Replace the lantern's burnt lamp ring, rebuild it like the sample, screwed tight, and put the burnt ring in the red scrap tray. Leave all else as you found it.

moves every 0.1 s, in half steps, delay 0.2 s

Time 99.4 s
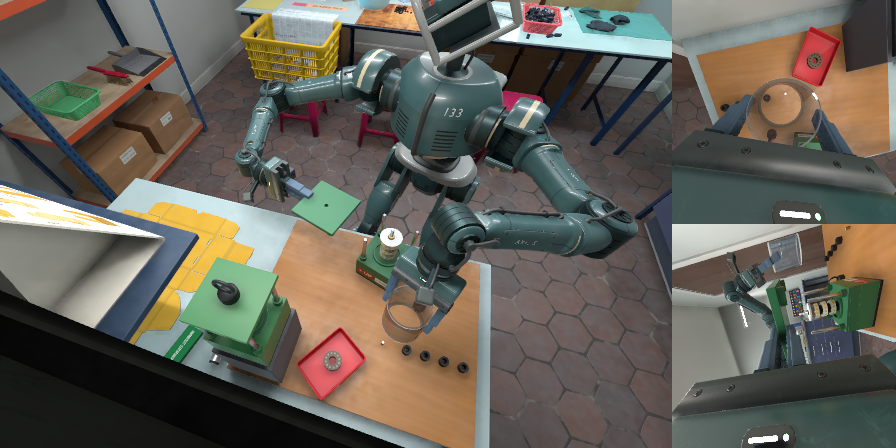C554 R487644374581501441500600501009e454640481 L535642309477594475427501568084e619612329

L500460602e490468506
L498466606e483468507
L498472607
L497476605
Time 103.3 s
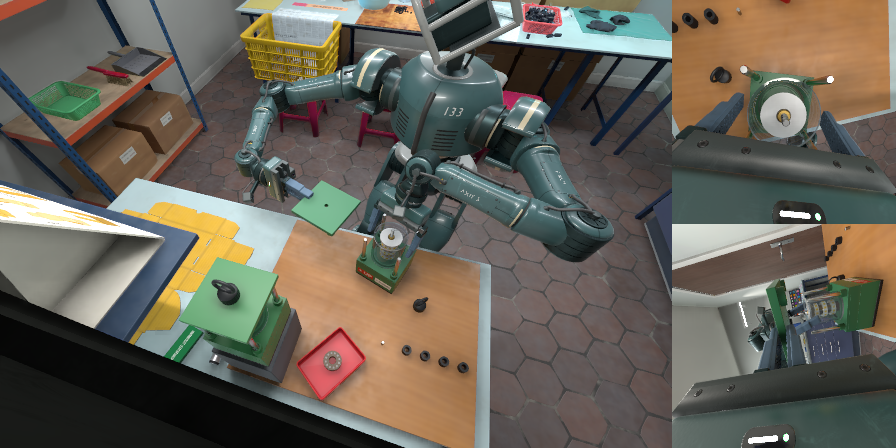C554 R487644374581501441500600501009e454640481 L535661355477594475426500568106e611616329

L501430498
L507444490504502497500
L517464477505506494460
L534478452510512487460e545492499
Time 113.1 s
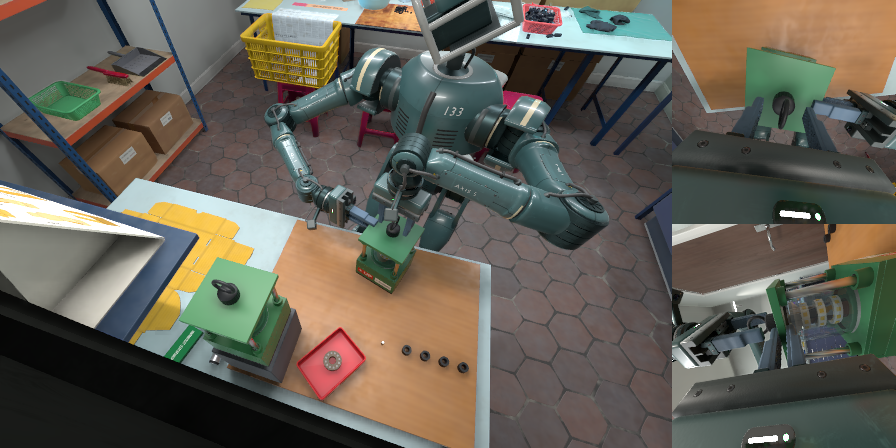C554 R527657362581500441500600500009e458651466 L536647357500600500421500561056e605609331

L537490506500492500500e535490497
L553496519500486500500e546492496
L555500502500482500500e551500495
L542500476501480498500e548504496
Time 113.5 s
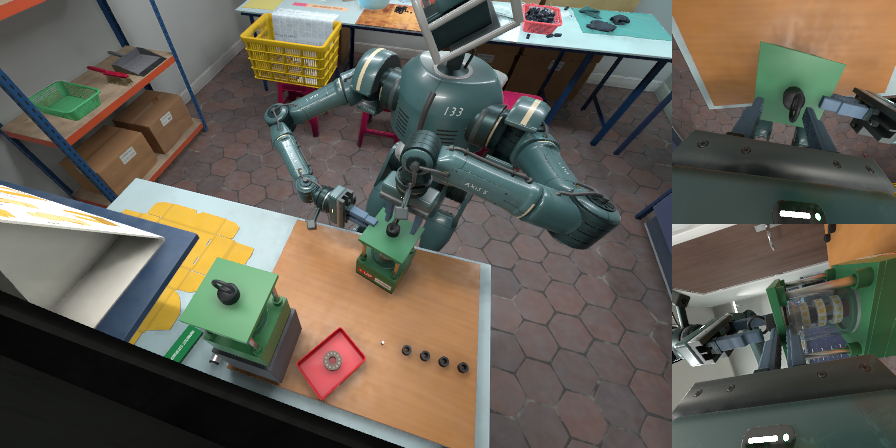C554 R527657362581500441500600500009e458651466 L544646358500600499417500556056e611608330

L518500453501480498500
L491502445500482500500
L464502459500482500500
L450502483500480500500
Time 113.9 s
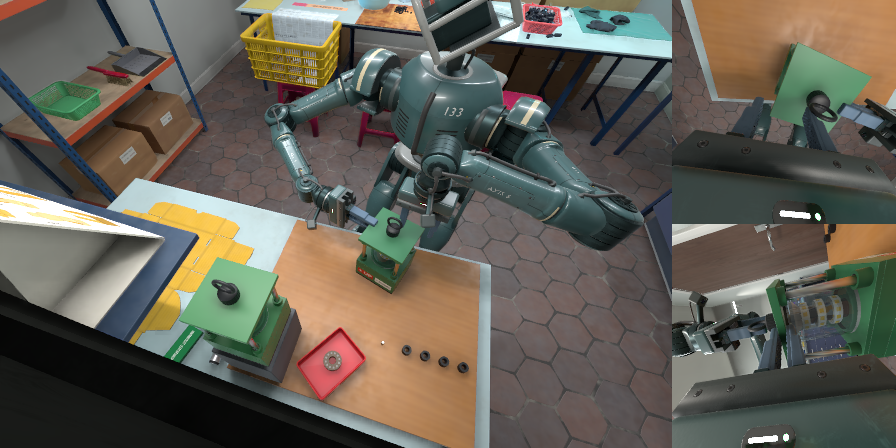C554 R527657363581500441500600500009e458651466 L548646350500600500410500544056e618609330

L453500520500480500500
L469500547500480500500
L497500563499482502500
L523500564499482502500e505486503
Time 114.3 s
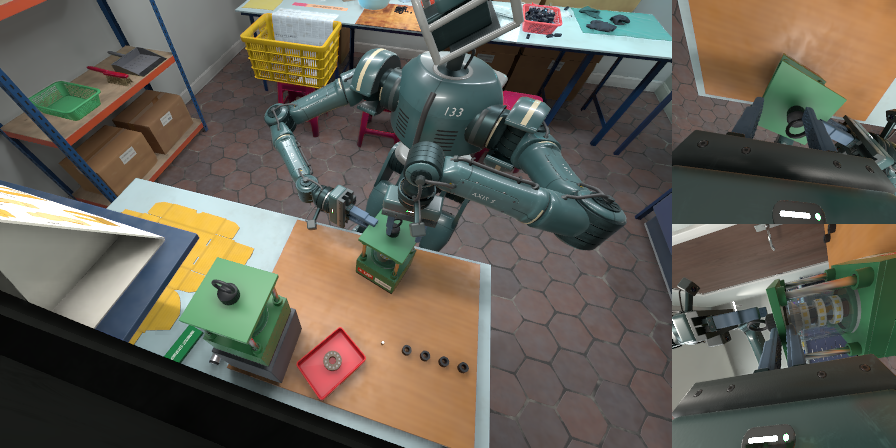C554 R527657362581500441500600500009e458651466 L539646352500600500405500530055e609608331

L545500541500482500500e529490499
L553500510500482500500e548496496
L543500474501482498500
L523500451501482498500
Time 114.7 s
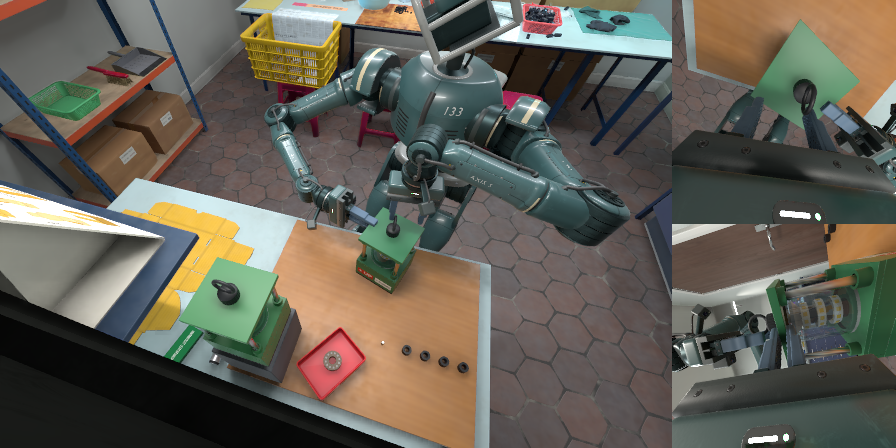C554 R527657363581500441500600500009e458651466 L547646361499600499402499517056e614606330

L494502444501480498500
L469502454500480500500
L453502487500482500500
L450500521500482500500
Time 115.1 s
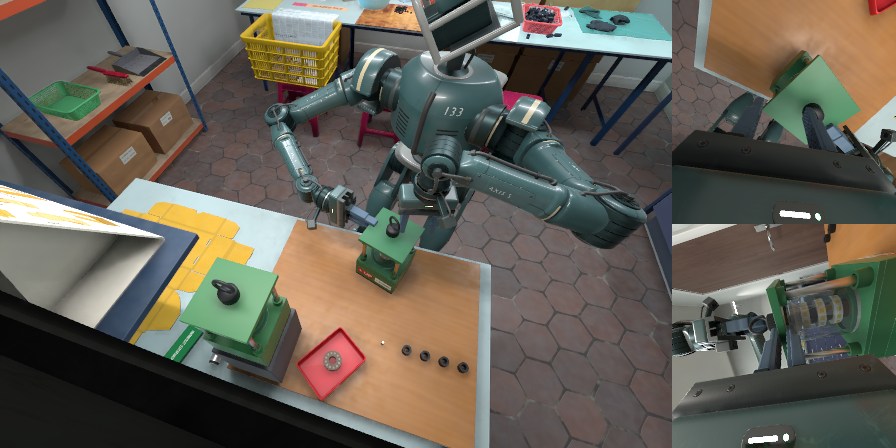C554 R527657362581500441500600500009e458651466 L547646351500600500400500503055e617607330

L463500549499480502500
L486500566499480502500e472480509
L515500562500482500500
L537500542500482500500
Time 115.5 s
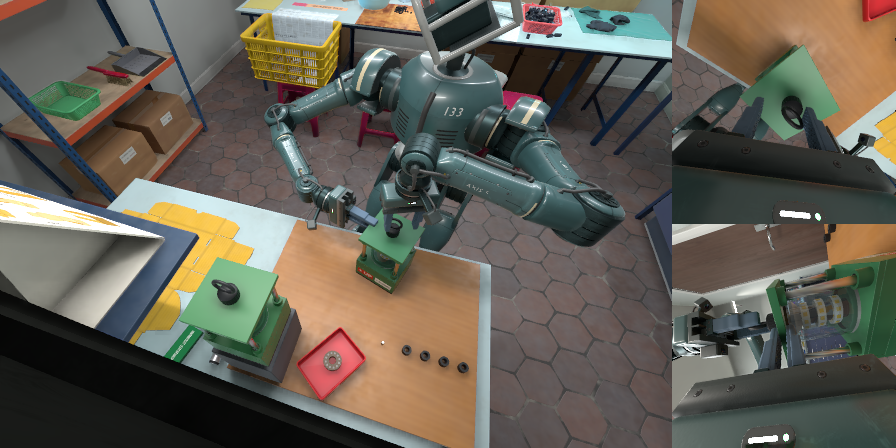C554 R527657362581500441500600500009e458651466 L540646359500600500401500489056e608605331

L548500505500482500500
L548500474500482500500
L526500450501482498500
L501500443501482498500
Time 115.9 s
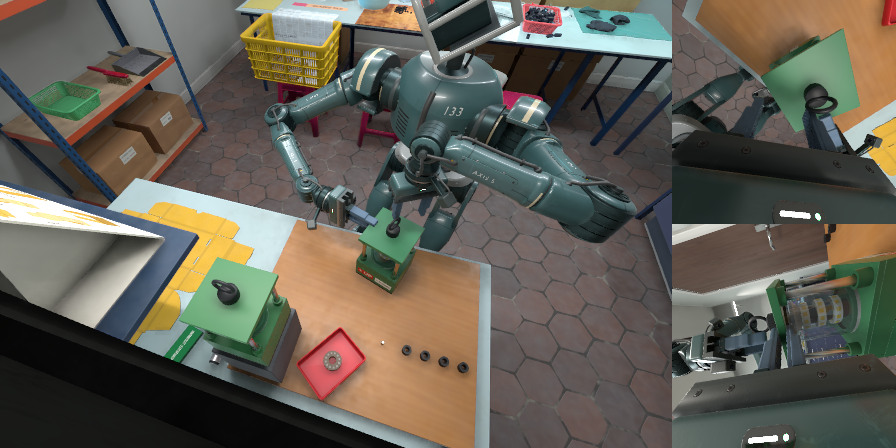C554 R527657363581500441500600500009e458651466 L548646362500600500403499476056e615605331

L471502458500480500500
L451502486500480500500
L447502519498480499500e445484509
L453502547498482499500e446480512
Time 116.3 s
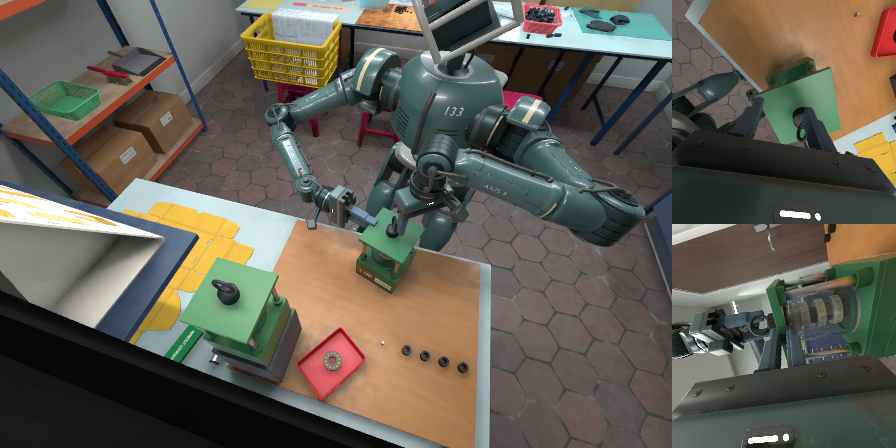C554 R527657363581500441500600500009e458651466 L544646354500600500407500462055e614606331

L479500563499482502500e464484510
L506498563501482503500e488488506
L533498538502482501500e520490501
L549500508500482500500
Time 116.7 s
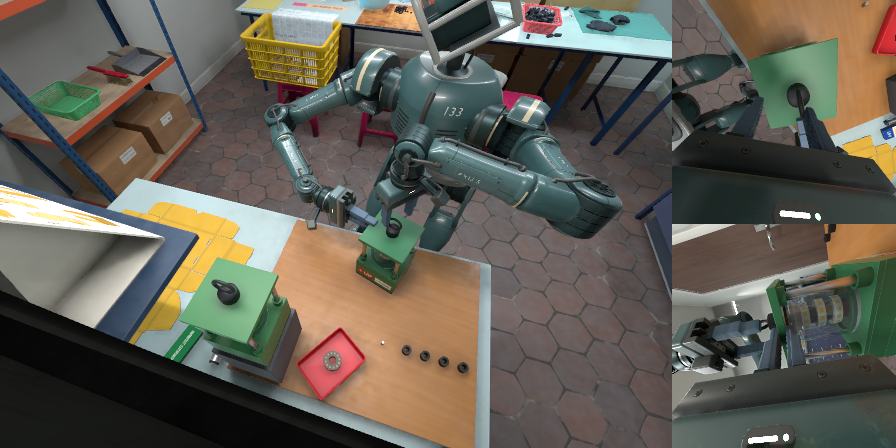C554 R527657362581500441500600500009e458651466 L540646365500600500414500449056e606602333

L547500476500482500500
L531500453500482500500
L503502446501480498500
L474502457501480498500
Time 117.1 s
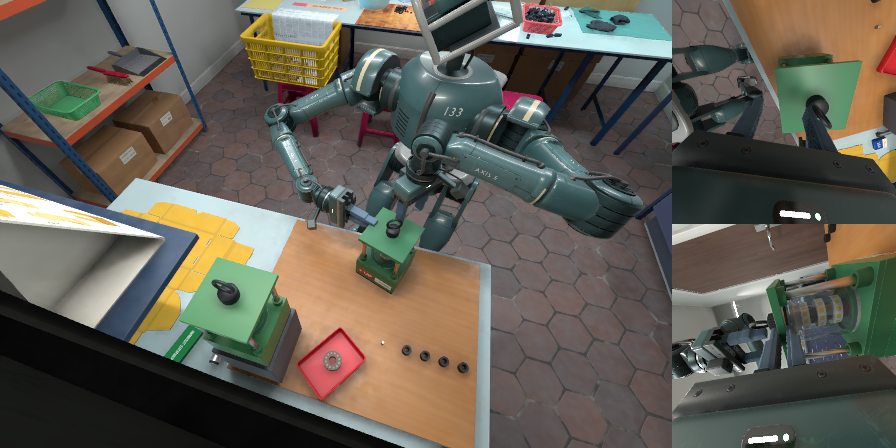C554 R527657363581500441500600500009e458651466 L548646364499600500420499440056e614602332

L449502487500480500500
L438502515498482499500
L451500543498490499500
L471500551499496502500e462486511
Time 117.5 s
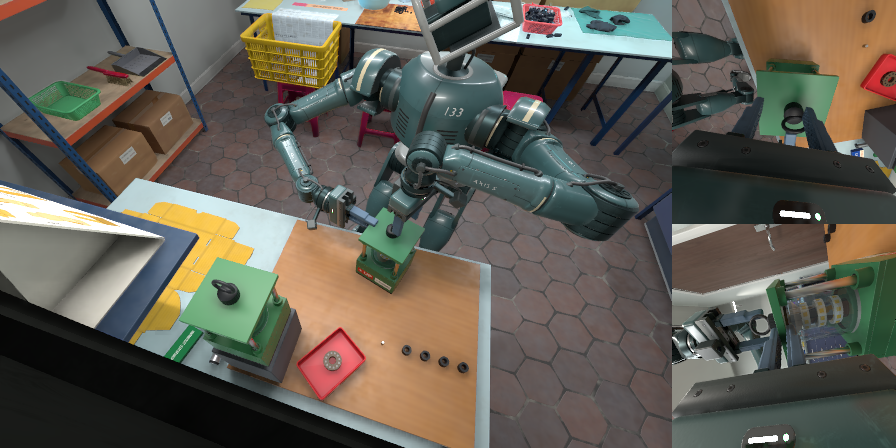C554 R527657362581500441500600500009e458651466 L540646358501600500431500428056e609603332

L491500505e496492503
L502502450
L504502449
hold
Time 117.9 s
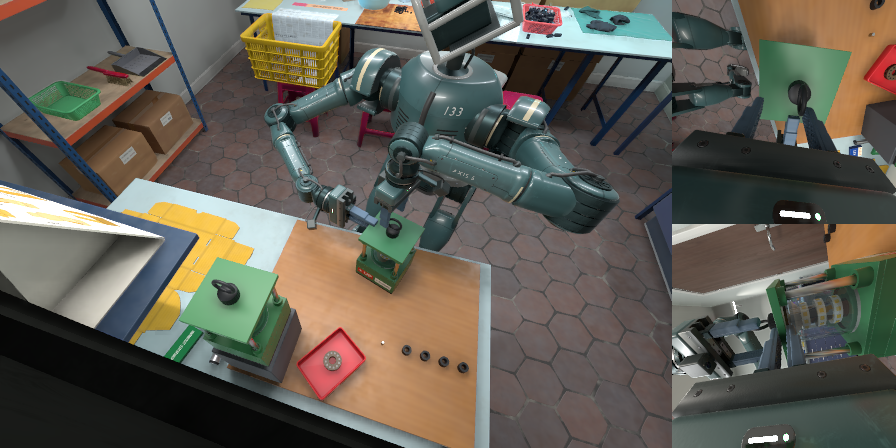C554 R527657363581500441500600500009e458651466 L536646359500600500432500426056e606601333

hold
hold
L498506499
L498510499500500500460
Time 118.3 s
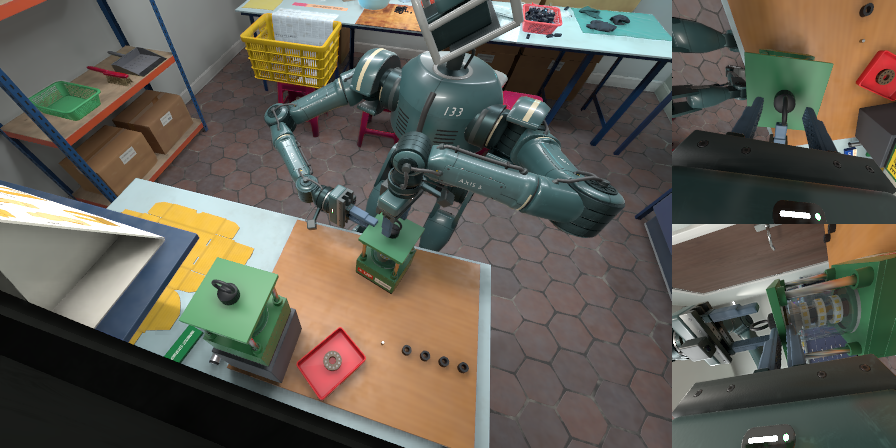C554 R527657362581500441500600500009e458651466 L537646357500600500432500426056e607602333

L498508499501500498460
L500504500500500500460
L500502500500500500500
hold
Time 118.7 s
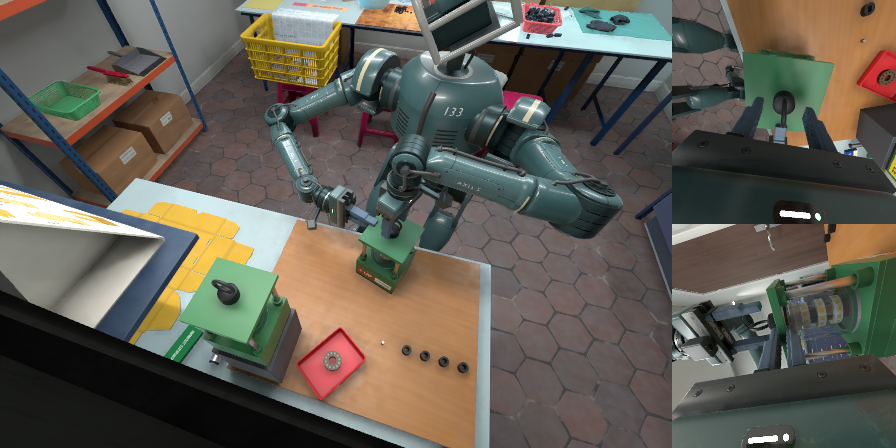C554 R527657362581500441500600500009e458651466 L536648357500600500432500426056e607603332

L500500500500500500460
L500500500500500500460
hold
hold
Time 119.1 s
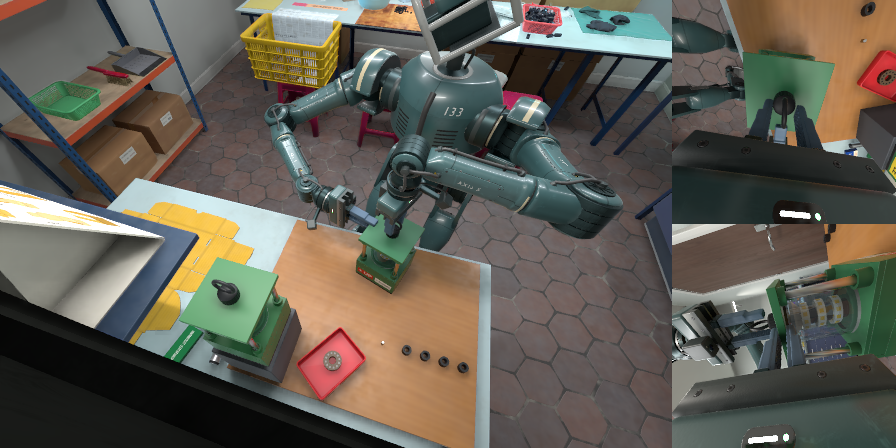C554 R527657362581500441500600500009e458651466 L536648357500600500432500426022e607603332

hold
hold
hold
L500500500500504500500
L500500500500528500500
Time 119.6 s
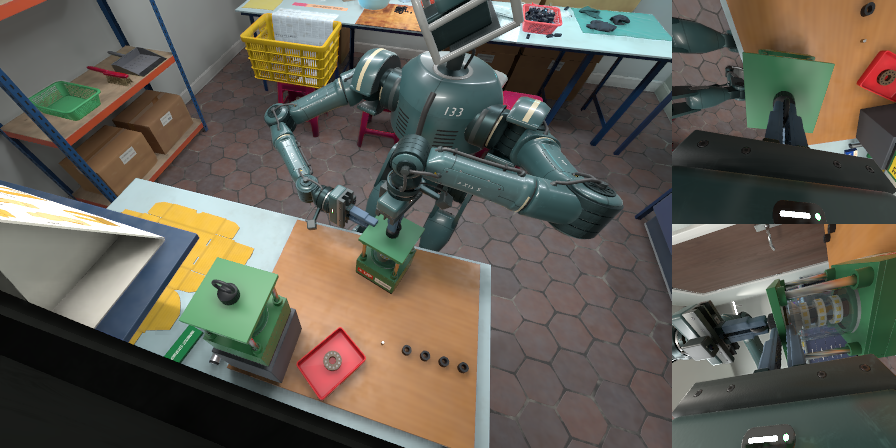C554 R527657362581500441500600500009e458651466 L536648357500600500432500426005e607603332

L500500500500554500500
L500500500500576500500
L498500499500586500500e496510498
L498500499501592498500
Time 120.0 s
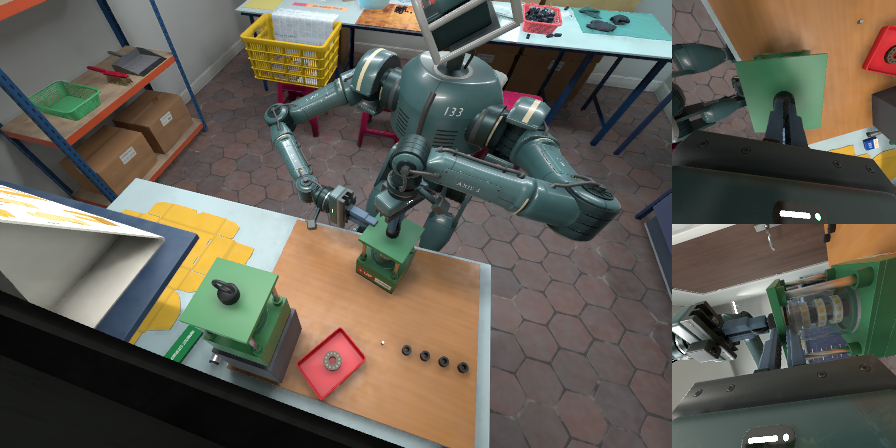C554 R527657362581500441500600500009e458651466 L536648357500600500411500454005e606605332

L498500499501592498500
L498500499500592500500e496510498
L498500499502590501500
L498500499501580498500
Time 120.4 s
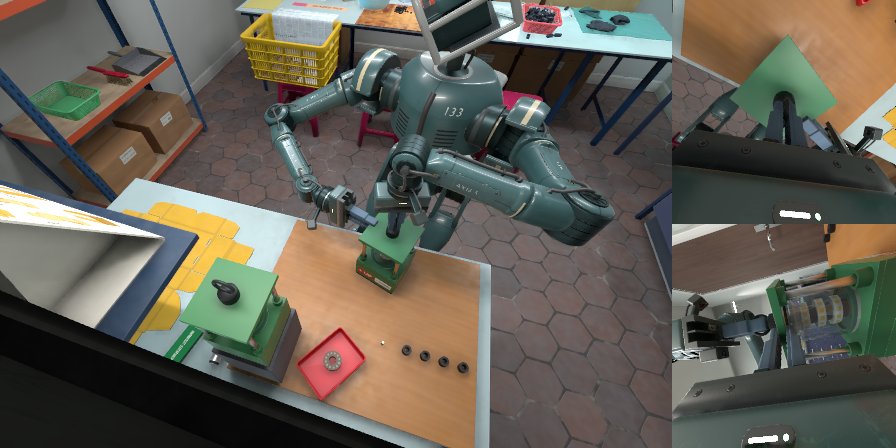C554 R527657362581500441500600500009e458651466 L537648357500600500402500519005e606607331

L498500499501562498500
L498500499501538498500
hold
hold
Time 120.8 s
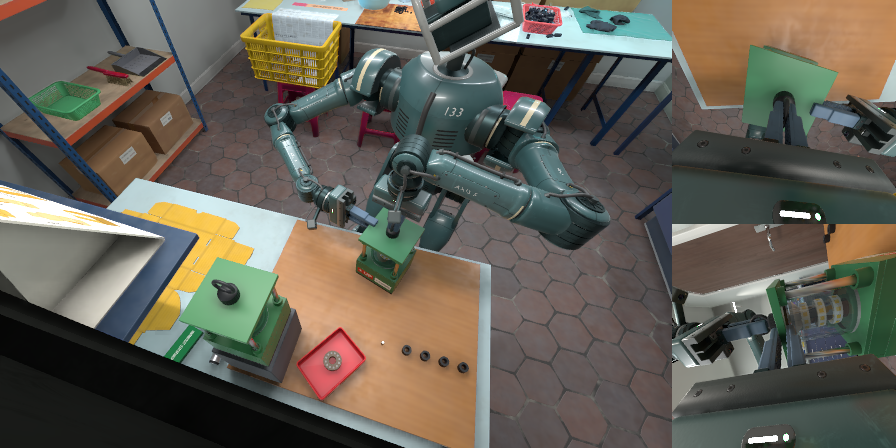C554 R527657362580500441500600500009e458651466 L537648357500600500419500559005e605609331

hold
R500502500500500500521 L497500501501504498540
L497500501501502498540
L500500500501502498540
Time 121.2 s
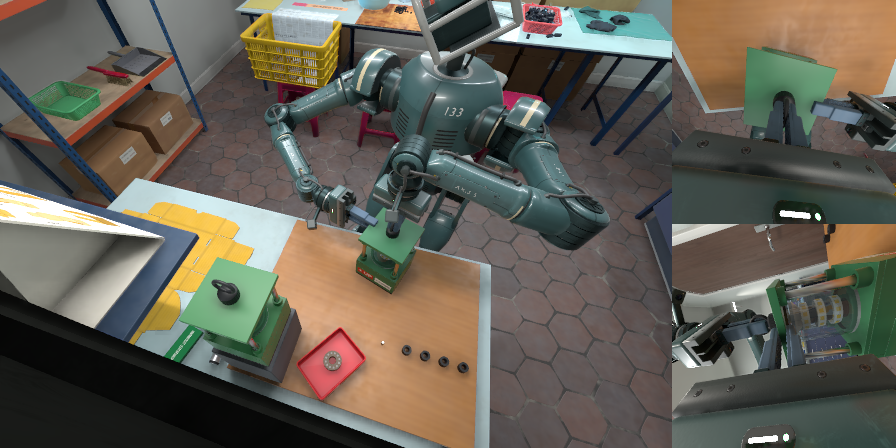C554 R527657362580500440500600500014e458651466 L536648357500600500420500561011e605610331

L502500501500500500534
L500500500500500500500
R500500500 L500500500
hold
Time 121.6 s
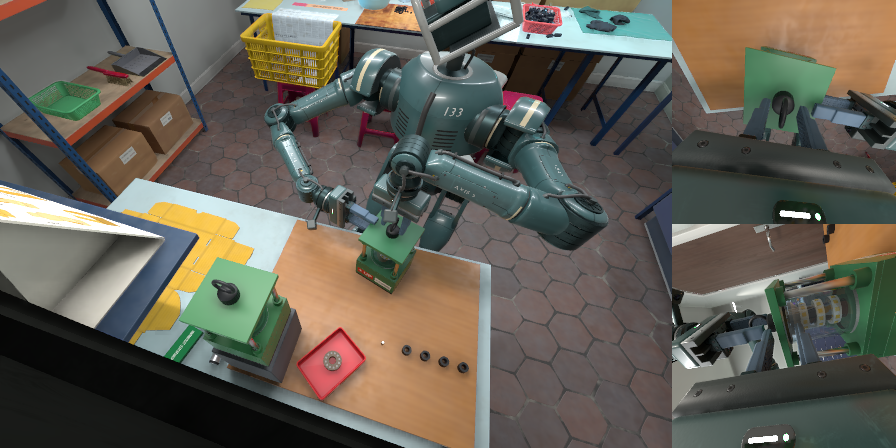C554 R527657362580500441500600500030e458651466 L536648357500600500421500561047e605610331

hold
R493500506 L500488500
R479500517 L500466500
R467498528500500500530 L505446503500500500526e505458509
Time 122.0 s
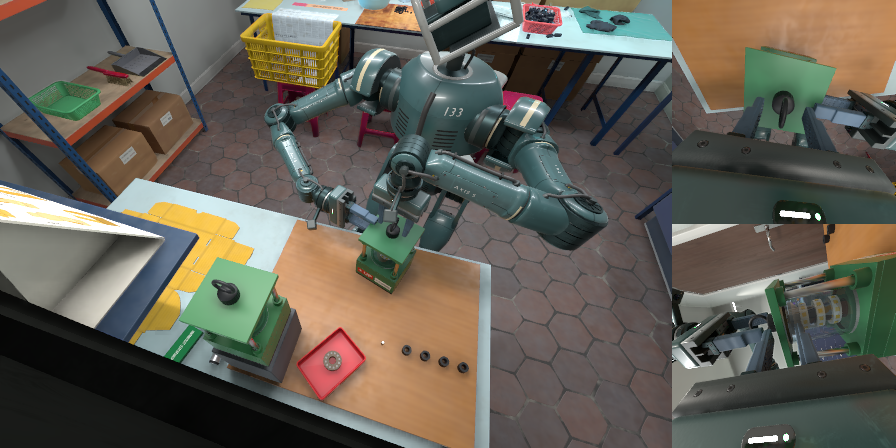C554 R527657363580500441500600500030e458651466 L536647357500600500421500561054e605609331

R463494540 L514436507e516442512
R468490553 L532438511e533440514
R478486565 L556454522e553452510
R486484562 L576468532e566470505
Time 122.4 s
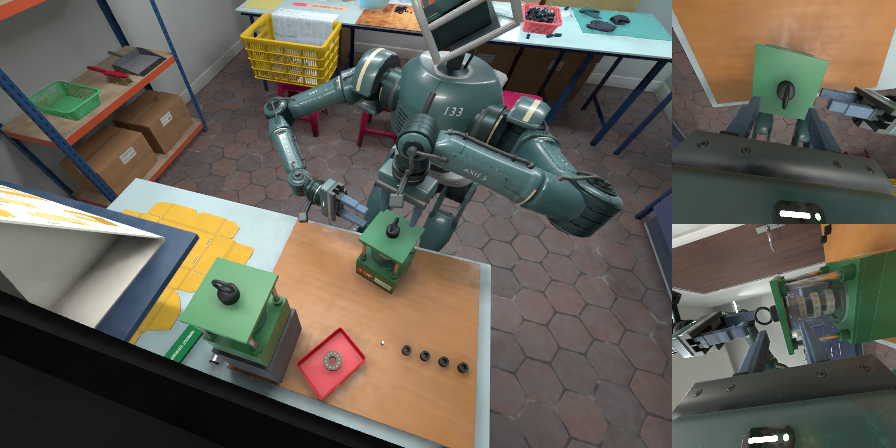C554 R520657370580500440500600500048e456650473 L539636358500600500421500561069e606602333

R492486549 L587474535
R495494529 L582478532
R498498513 L563484526
R499500502 L539492516
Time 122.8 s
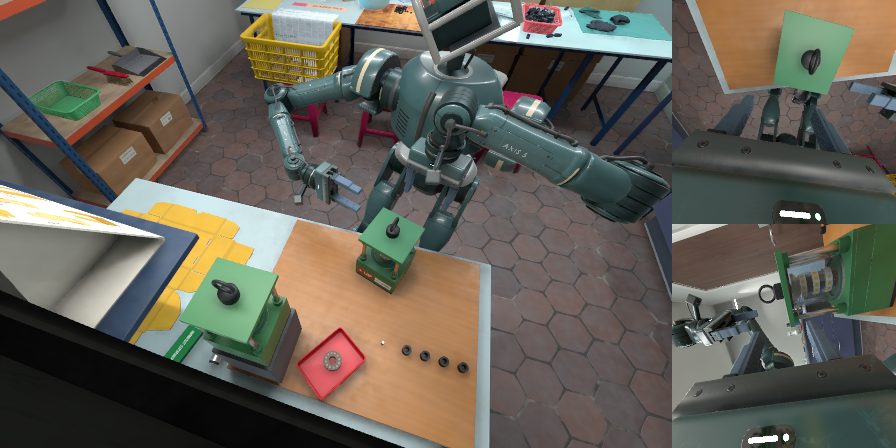C554 R517654382580500440500600500060e456645487 L557629365500600500421500561080e622595334

L515496505
hold
hold
hold
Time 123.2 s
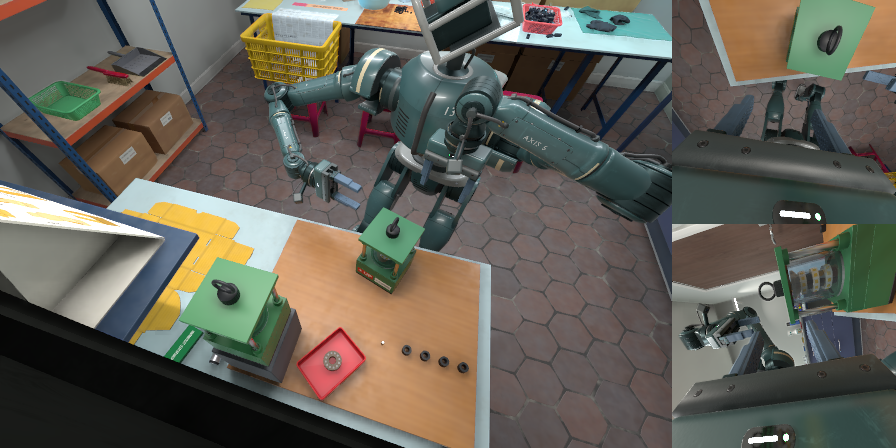C554 R517654382580500441500600500060e456645488 L562628367500600500421500561080e626595334

hold
hold
hold
hold
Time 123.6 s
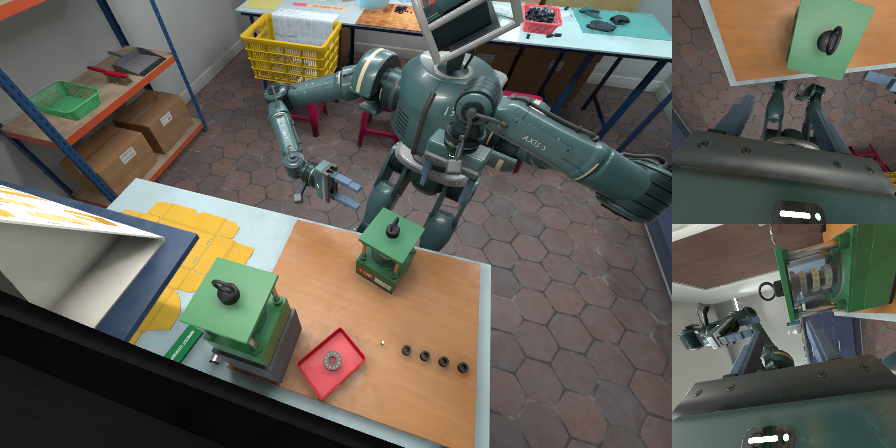C554 R517654382580500441500600500060e456645488 L562628367500600500421500561080e626595334

hold
hold
hold
hold
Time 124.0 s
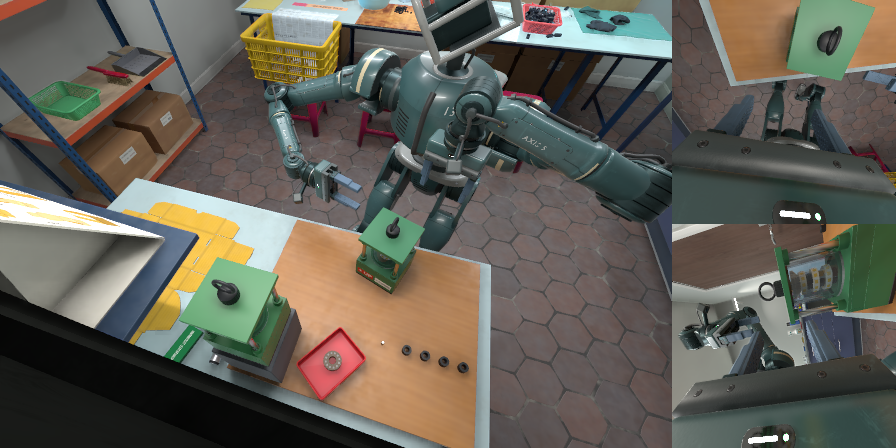C554 R517654382580500441500600500060e456645488 L562628367500600500421500561080e626595334

done
